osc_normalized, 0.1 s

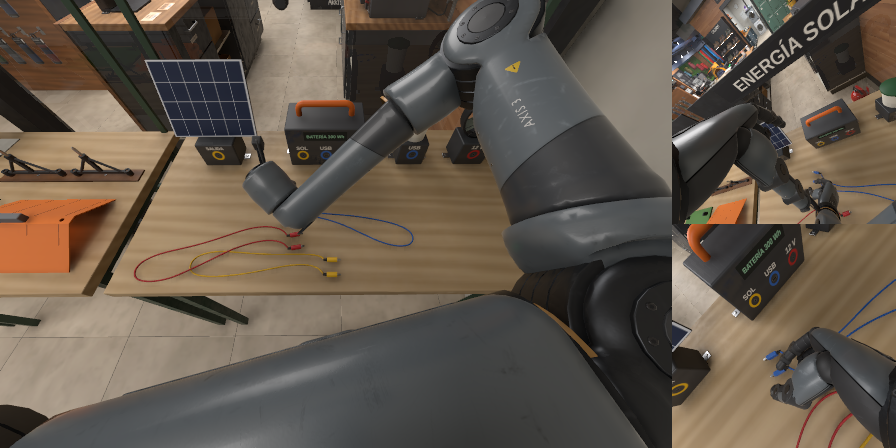R 543 67 80, 53 61 -59, 24 -78 -58, 11, tips 17 27 124, 25 66 125, 6 44 75, -13 40 67. L 504 -38 477, 0 0 -100, -100 0 0, 71, tips 17 13 122, 29 -105 124, 6 -44 75, -13 -40 67. Base. Head -14 58. Camera 117 -16 548, 51 -13 -85, -24 -97 0

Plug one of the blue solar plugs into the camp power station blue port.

[-0.004, -0.038, -0.035, -0.123, -0.035, 0.114, 0.76, 0.000, 0.000, 0.000, 0.000, 0.000, 0.000, 0.000, 0.000, 0.000, 0.000, 0.000, 0.000, 0.000, 0.000, 0.000, 0.000, 0.000, 0.000, -0.47, 0.000, 0.000, 0.000, 0.000, 0.000, 0.000, 0.000, 0.000, 0.000, 0.000, 0.000, 0.000, 0.000, 0.000, 0.000, 0.000, 0.000]
